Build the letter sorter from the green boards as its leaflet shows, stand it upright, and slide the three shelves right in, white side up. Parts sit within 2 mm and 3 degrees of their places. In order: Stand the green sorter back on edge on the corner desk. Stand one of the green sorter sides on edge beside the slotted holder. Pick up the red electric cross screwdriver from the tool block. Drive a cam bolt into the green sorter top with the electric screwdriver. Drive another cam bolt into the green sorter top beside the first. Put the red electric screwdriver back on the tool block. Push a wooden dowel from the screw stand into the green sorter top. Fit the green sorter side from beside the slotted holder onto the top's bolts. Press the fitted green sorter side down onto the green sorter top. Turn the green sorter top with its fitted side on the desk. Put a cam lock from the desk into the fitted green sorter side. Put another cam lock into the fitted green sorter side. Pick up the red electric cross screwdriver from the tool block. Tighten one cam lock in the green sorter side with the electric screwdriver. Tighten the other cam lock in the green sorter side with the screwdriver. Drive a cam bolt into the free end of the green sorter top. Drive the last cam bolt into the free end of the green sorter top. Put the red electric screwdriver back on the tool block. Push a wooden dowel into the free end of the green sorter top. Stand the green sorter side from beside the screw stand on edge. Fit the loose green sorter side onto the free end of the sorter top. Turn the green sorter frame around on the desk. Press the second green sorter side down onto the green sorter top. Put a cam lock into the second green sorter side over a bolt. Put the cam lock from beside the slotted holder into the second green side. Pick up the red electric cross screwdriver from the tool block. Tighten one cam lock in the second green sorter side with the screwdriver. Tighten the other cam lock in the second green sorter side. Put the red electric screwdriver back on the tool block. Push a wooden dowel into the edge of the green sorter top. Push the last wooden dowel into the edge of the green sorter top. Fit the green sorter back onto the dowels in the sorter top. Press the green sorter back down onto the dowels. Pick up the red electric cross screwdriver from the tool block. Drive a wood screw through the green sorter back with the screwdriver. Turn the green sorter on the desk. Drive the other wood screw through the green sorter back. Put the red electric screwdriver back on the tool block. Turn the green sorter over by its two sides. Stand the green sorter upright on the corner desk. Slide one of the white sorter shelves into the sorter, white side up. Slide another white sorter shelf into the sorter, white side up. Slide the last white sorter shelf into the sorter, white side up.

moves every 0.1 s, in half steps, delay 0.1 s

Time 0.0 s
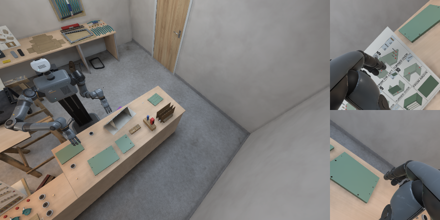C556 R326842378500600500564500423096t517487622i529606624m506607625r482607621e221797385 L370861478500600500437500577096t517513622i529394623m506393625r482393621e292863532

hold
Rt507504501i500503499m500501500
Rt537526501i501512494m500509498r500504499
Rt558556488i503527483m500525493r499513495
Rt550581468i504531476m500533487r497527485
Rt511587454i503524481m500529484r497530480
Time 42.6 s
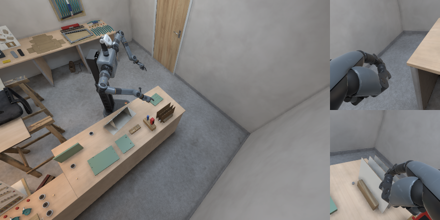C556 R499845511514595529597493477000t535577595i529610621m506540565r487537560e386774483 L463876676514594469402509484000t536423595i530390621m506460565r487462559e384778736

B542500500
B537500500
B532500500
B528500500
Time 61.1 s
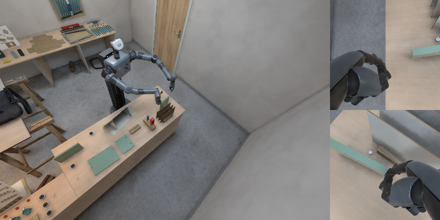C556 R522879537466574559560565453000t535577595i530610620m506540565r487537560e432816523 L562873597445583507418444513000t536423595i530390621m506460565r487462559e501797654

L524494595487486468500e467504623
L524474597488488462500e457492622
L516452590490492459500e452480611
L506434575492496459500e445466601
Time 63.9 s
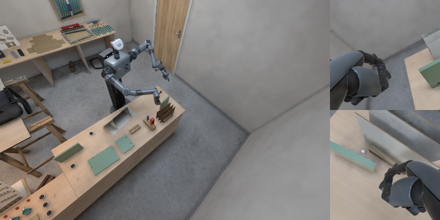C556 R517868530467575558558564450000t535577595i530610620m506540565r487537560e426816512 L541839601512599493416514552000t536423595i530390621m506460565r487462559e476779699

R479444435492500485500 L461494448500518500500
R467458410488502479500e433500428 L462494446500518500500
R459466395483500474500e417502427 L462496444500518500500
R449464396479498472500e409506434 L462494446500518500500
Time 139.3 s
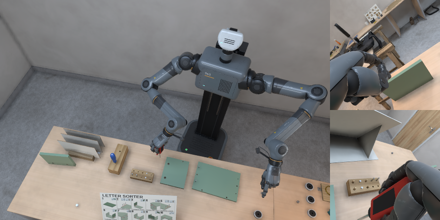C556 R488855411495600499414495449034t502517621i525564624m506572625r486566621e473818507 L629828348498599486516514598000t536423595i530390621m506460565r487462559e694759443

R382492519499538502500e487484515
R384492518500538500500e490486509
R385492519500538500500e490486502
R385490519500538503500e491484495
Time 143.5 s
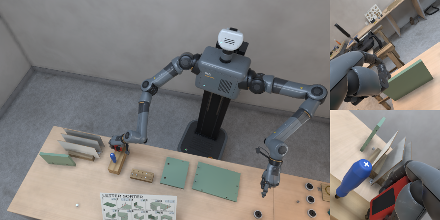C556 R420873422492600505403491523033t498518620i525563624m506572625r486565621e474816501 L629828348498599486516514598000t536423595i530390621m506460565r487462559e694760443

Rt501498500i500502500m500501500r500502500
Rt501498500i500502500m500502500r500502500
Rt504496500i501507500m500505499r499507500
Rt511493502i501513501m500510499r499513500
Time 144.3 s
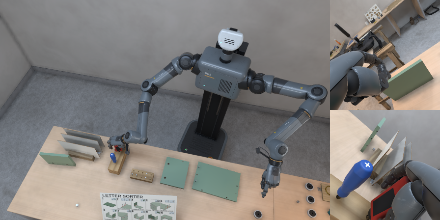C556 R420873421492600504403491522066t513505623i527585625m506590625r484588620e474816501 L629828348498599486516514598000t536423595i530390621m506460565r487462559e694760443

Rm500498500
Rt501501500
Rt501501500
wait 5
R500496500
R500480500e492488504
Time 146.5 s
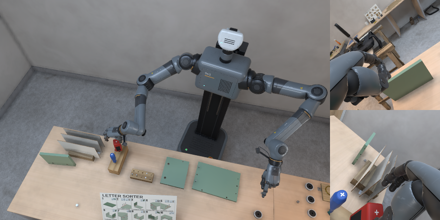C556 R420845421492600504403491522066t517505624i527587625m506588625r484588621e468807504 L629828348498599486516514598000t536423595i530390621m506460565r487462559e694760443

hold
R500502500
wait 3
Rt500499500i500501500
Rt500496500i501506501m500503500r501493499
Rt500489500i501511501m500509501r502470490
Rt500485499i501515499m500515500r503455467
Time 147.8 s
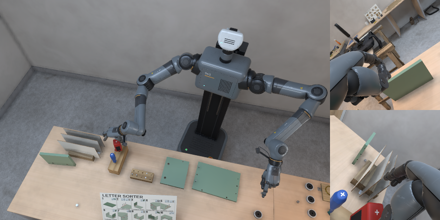C556 R420845421492600504403491522096t517488622i529604624m506606625r487540570e468807503 L629828348498599486516514598000t536423595i530390621m506460565r487462559e694760443

hold
R508500494500494500500t500505502i499495501m500495500
R523500482501486498500t500511502i499489501m500489500
R542500468501474498500t500511501i499490500m500488500
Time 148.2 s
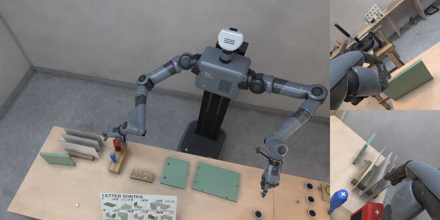C556 R422845420492600504402491519096t517489623i528600625m506604625r487540567e468807503 L629828348498599486516514598000t536423595i530390621m506460565r487462559e694760443

R564500452500460497500t499511500i499493499m500488500
R578500440499452494500t499511500i499493499m500488500
R586498434499446494500t500513500i499490500m500488500
R589498431499442494500t500513500i499489500m500488500e503498487
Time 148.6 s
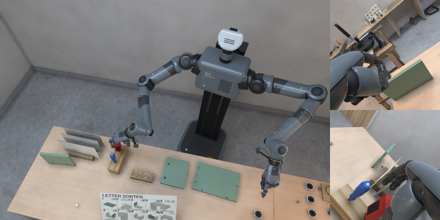C556 R434846411493600503400494493071t517503623i528590625m506590625r487540567e469808503 L629828348498599486516514598000t536423595i530390621m506460565r487462559e694760443

R590500429499442494500t500511500i499489500m500488500e504496483
R592500430499444494500t500510500i499489500m500488500e506498477
R592500430499444494500t500509500i499488500m500488500
R585506435499442494500t500509500i499488500m500490500
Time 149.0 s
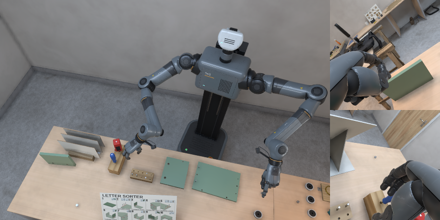C556 R457845394496600501415497447038t517518624i526574625m506573625r487540567e471808497 L629828348498599486516514598000t536423595i530390621m506460565r487462559e694760443

R578518440499440494500t500510500i499493500m500494500
R561544452499454494500t500504499i500496499m500497499
R542576468498476496500t502518495i499489497m500489496r500500498
R525600482t500502500i500499500m500499500r500500499
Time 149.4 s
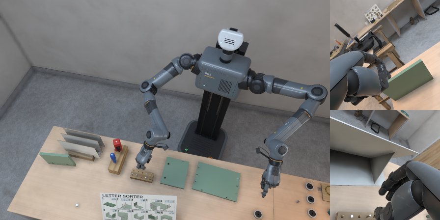C556 R473852382499600501441500419020t517528623i525564624m506564624r487540567e475811492 L629828348498599486516514598000t536423595i530390621m506460565r487462559e694760443

R509612492t501508498i500496499m500497499r500500499e525534495
R503612500t499494502i500505501m500505502r500500501e524532496
R499604504e525532498
R496584505
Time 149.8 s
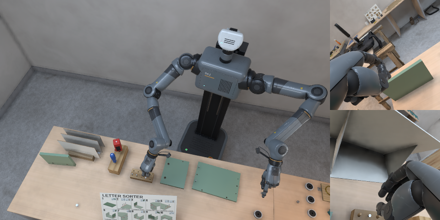C556 R475875380500600500442500418012t517533622i525562624m506562624r487540566e480818490 L629828348498599486516514598000t536423595i530390621m506460565r487462559e694760443

R497560503
R499536502500500500500
hold
hold
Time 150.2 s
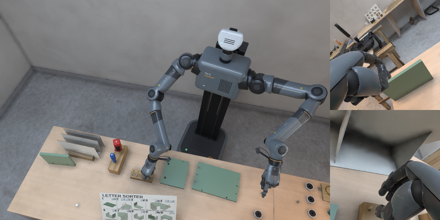C556 R475887380500600500442500418018t517530623i525564624m506564625r487540567e483821490 L629828348498599486516514598000t536423595i530390621m506460565r487462559e694760443

hold
R499500502
hold
R500502500
R500518500
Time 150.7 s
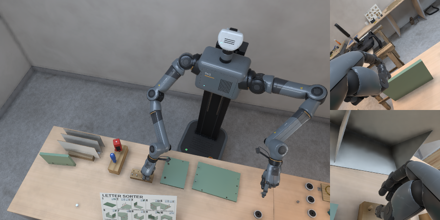C556 R475887380500600500442500418018t517530623i525564624m506564625r487540567e483821490 L629828348498599486516514598000t536423595i530390621m506460565r487462559e694760443

R501534498
R500542500
R500540500
R500534500
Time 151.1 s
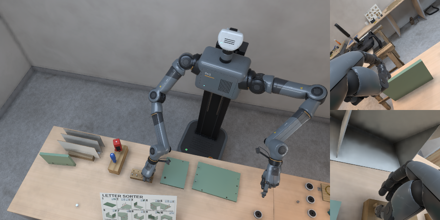C556 R475895380500600500442500418018t517530623i525564624m506564625r487540567e487824488 L629828348498599486516514598000t536423595i530390621m506460565r487462559e694760443

R502526501
R500514503
hold
hold
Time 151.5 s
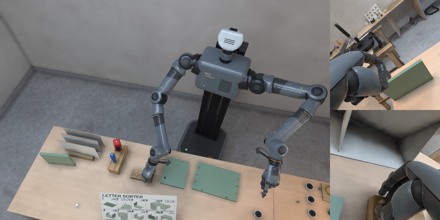C556 R475899380500600500442500418018t517530623i525564624m506564625r487540567e489825488 L629828348498599486516514598000t536423595i530390621m506460565r487462559e694760443

hold
R500500500
R500504500
R500506500
R500506500
R500506500
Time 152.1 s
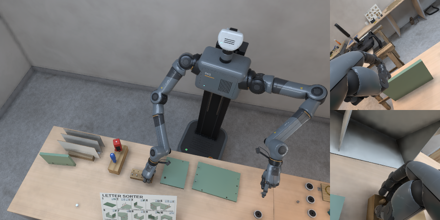C556 R475899380500600500442500418018t517530623i525564624m506564625r487540567e489825487 L629828348498599486516514598000t536423595i530390621m506460565r487462559e694760443

R500506500
R500500500
hold
hold
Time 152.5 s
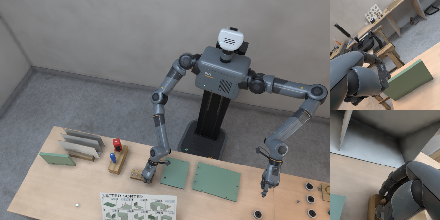C556 R475900380500600500442500418018t517530623i525564624m506564625r487540567e489825487 L629828348498599486516514598000t536423595i530390621m506460565r487462559e694760443

hold
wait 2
Rt500503500i500497500m500497500
Rt500505500i500496500m500495500
Ri500496500m500495500
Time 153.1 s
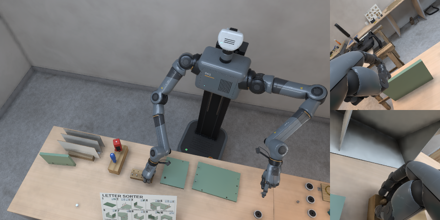C556 R475900380500600500442500418014t517531623i525562625m506562625r487540567e489825487 L629828348498599486516514598000t536423595i530390621m506460565r487462559e694760443

Rt500504500i500495500m500495500
Rt500504500i500495500m500495500
Rt500504500i500495500m500495500
Rt500505500i500495500m500495500
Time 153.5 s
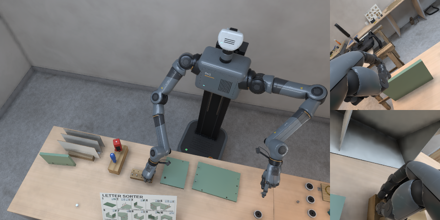C556 R475900380500600500442500418005t517535624i524557625m506556625r487540567e489825487 L629828348498599486516514598000t536423595i530390621m506460565r487462559e694760443

Rt500505500i500495500m500496500
Rt500501499i500499499m500499499
Rt501505498i500498499m500498498r500500499
Rt501508497i500497499m500497498r500500497
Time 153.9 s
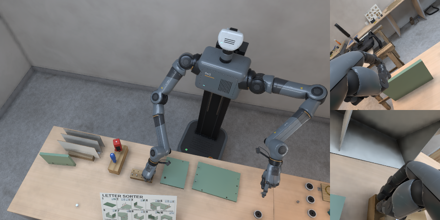C556 R475900380500600500442500418000t517537624i524554625m506553625r487540567e489825487 L629828348498599486516514598000t536423595i530390621m506460565r487462559e694760443

Ri500497499
Rm500497499r500500497
Ri500497498r500500497
Rr500500497
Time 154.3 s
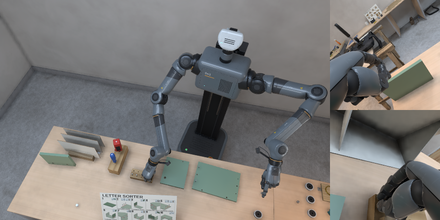C556 R475900380500600500442500418000t517539623i524554624m506553624r487540562e489825487 L629828348498599486516514598000t536423595i530390621m506460565r487462559e694760443

Rr500500497
hold
Rr500501497
hold
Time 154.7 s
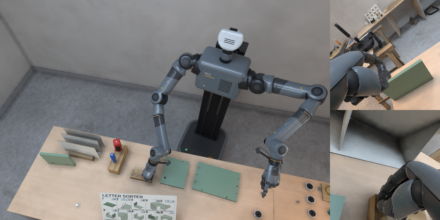C556 R475900380500600500442500418000t517539623i524554624m506553624r487541559e489825487 L629828348498599486516514598000t536423595i530390621m506460565r487462559e694760443

hold
R500496500r500501499
R500486500
R499476502
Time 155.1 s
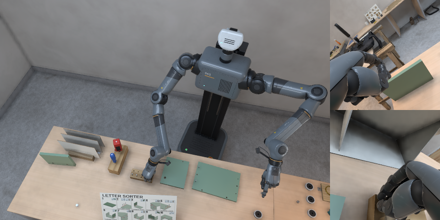C556 R475899380500600500442500418000t517539623i524554624m506553624r487542557e489825487 L629828348498599486516514598000t536423595i530390621m506460565r487462559e694760443

R499470502
R503466500500498500500
R514458502500492500500
R534458503500484500500
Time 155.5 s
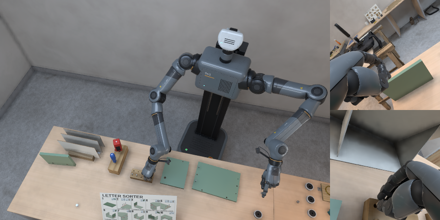C556 R476891380500600500444500417000t517539623i524554624m506553624r487542557e485823490 L629828348498599486516514598000t536423595i530390621m506460565r487462559e694760443

R569480508500466500500
R598500511498450499500
R608508514498444499500e488496511
R611512514500444500500
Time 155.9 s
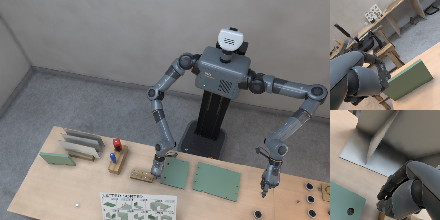C556 R492889382500600499469499405000t517539623i524554624m506553624r487542557e483823493 L629828348498599486516514598000t536423595i530390621m506460565r487462559e694760443

R609512513500444500500
R612510512501444498500
R612510512501444498500
R612510512500444497500
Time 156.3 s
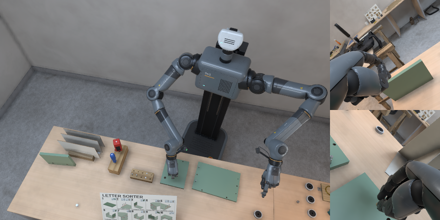C556 R519892386499600500517500401000t517539623i524554624m506553624r487542557e483822491 L629828348498599486516514598000t536423595i530390621m506460565r487462559e694760443

R611510514500444497500
R608508511501446498500
R598508511500450500500e515476450
R585508511500456500500
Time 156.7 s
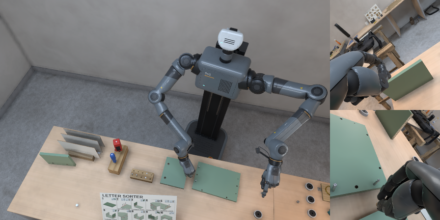C556 R540894388500600500551500414000t517539623i524554624m506553624r487542557e485820485 L629828348498599486516514598000t536423595i530390621m506460565r487462559e694760443

R562506507501468498500
R540502505501480498500
R519500503
R504500501498498499500
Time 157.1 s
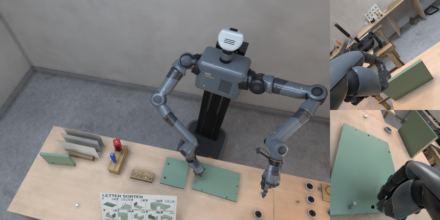C556 R552895390500600500568500427000t517539623i524554624m506553624r487542557e489816477 L629828348498599486516514598000t536423595i530390621m506460565r487462559e694760443

hold
hold
R498498499
hold
R498504499502500501500
